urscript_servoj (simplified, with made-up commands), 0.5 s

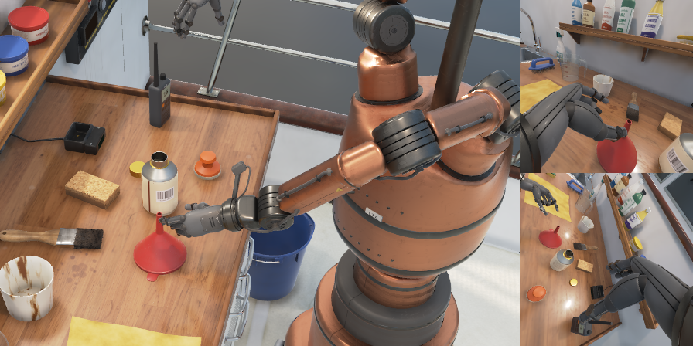R joints 18 -8 -9 121 2 26 -36, 381 -369 375, 0 0 -100, 100 0 0, 81, tips 13 -10 103, 18 89 104, 3 90 105, -11 90 102. L joints 6 68 17 91 -34 -28 49, 614 -86 167, 12 -85 -51, -99 -12 -3, 35, tips 13 -7 105, 13 -72 105, 5 -37 63, -8 -34 56. Torso joints 305. Camera 1253 985 1391, -46 -59 -66, -82 57 6
right: servoj([0.3153, -0.1410, -0.1655, 2.1098, 0.0390, 0.4497, -0.6349])
right: rq_move(0)
right: set_thumb([0.013, -0.010, 0.103])
right: set_index([0.018, 0.089, 0.104])
right: set_middle([0.003, 0.090, 0.105])
right: set_ring([-0.011, 0.090, 0.102])
left: servoj([0.1006, 1.1868, 0.3000, 1.5801, -0.5861, -0.4865, 0.8524])
left: rq_move(145)
left: set_thumb([0.013, -0.007, 0.105])
left: set_index([0.013, -0.072, 0.105])
left: set_middle([0.005, -0.037, 0.063])
left: set_ring([-0.008, -0.034, 0.056])
set_torso([0.305])

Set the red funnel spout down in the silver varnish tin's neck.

left: servoj([0.1664, 1.3553, 0.3577, 1.4940, -0.6456, -0.5938, 0.9047])
